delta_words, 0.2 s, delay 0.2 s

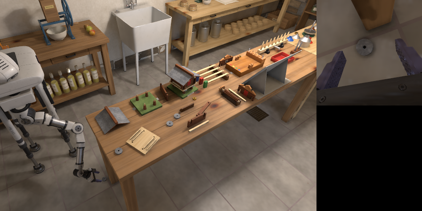R -525 1758 919, 55 80 25, 42 0 -91, 80. Base. Camera 1873, 0 69 72, 100 0 0

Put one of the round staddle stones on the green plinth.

R right 2 down 30 away 18 ccw 2 B500500500
